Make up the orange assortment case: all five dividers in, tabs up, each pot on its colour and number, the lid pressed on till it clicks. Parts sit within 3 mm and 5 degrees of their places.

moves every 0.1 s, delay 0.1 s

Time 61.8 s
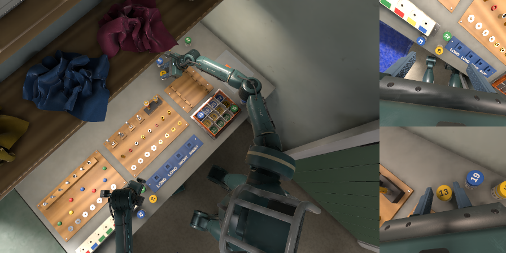C576 R462796393429571500499499600044e563747351 L446754243501600499539500592110e455708169

hold
hold
hold
R500500499500500499493
R500493499500500499504
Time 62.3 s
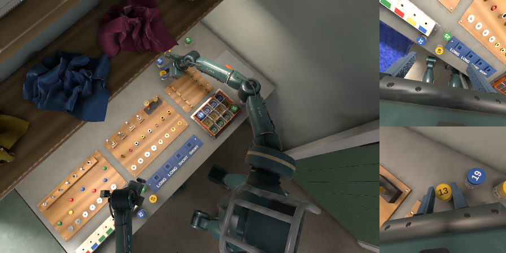C576 R462797394429570500499499600035e563747351 L446754243501600499539500592110e455708169

R501482499
R502467499500499501500
R505461494500496501500
R518472476499485500500
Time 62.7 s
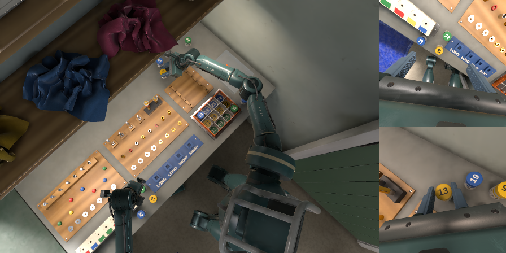C576 R463788393429571499497498600035e566743352 L446754243501600499539500592110e455708169

R532489458500473500500
R541498449500466500500
R544500446499464500500
R545500445499464500500
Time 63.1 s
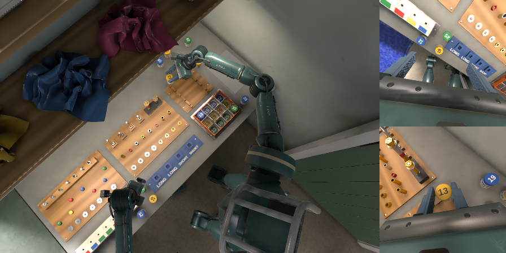C576 R477783376435571473460499592035e579741353 L446754243501600499539500592110e455708169

R545501446500464500500
R546501447500464500500
R547501446499464500500
R547500447499464499500
